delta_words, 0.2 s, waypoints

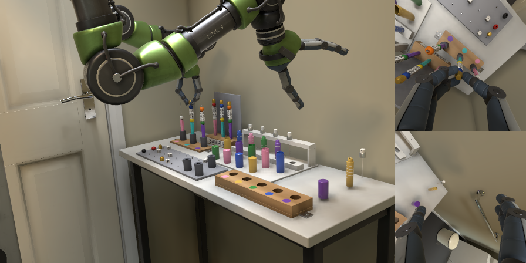R 267 116 927, 77 58 26, 61 -79 -5, 126, tips 0 -75 146, 12 74 147, -12 74 147. L -44 245 1496, 1 100 -1, -93 1 37, 3, tips 0 11 146, 12 -11 147, -12 -6 146. Base. Camera 416, -2 24 97, 100 7 0

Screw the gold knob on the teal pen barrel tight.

R right 0i500500500m500500500 L away 1 cw 35 close 3t500492497i500506498m500503499 B500500500
